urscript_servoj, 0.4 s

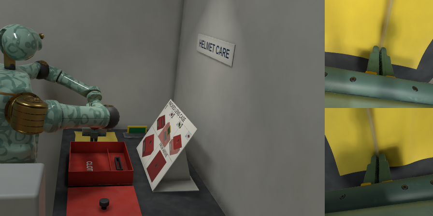R joints 89 -4 -99 72 -122 77 -7, 485 126 15, 10 22 -97, 90 -44 0, 4. L joints 102 40 -118 77 -106 78 -102, 569 309 14, 3 4 -100, -90 44 -1, 3. Torso joints 305. Base. Camera -253 -1304 704, 60 75 -28, 80 -60 9
servoj([1.5470, -0.0762, -1.7334, 1.2598, -2.1334, 1.3483, -0.1166]) # right
rq_move(246) # right
servoj([1.7853, 0.6992, -2.0667, 1.3418, -1.8469, 1.3539, -1.7873]) # left
rq_move(249) # left
set_torso([0.305])
set_base([0.000, 0.000, 0.0000])

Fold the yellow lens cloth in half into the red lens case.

servoj([1.5941, -0.0764, -1.7174, 1.3014, -2.1041, 1.4049, -0.1083]) # right
rq_move(255) # right
servoj([1.8515, 0.7431, -2.0798, 1.4162, -1.8461, 1.4145, -1.7992]) # left
rq_move(243) # left
set_base([0.000, 0.000, -0.0013])
